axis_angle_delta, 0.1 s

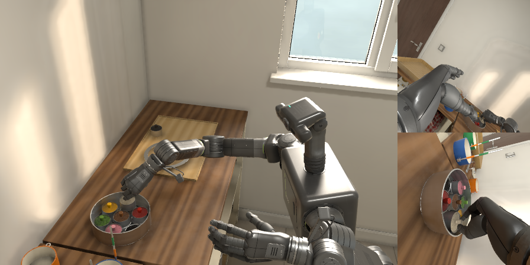R 677 -117 931, 56 -28 -78, 46 89 1, 3, tips 15 34 124, 16 59 126, 7 45 63, -10 43 56, -22 42 51. L 354 302 1218, 59 -80 -14, -79 -53 -29, 96, tips 15 12 123, 21 -106 124, 4 -106 125, -13 -107 122, -28 -104 102. Base. Camera 465 926 1858, -4 -84 -53, -100 4 1

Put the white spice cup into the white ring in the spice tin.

right position: 0.0 0.0 -1.4; rotation: 0.71 -0.39 0.59 0.3; gripper: 0.0; thumb: 0.1 1.1 -0.4; index: 0.2 -1.0 -0.4; middle: 0.0 0.0 0.0; ring: 0.0 0.0 0.0; little: 0.0 0.0 0.0
left position: 0.0 0.0 0.0; rotation: 0.40 -0.90 0.15 0.1
base: 0.0 0.0 0.0
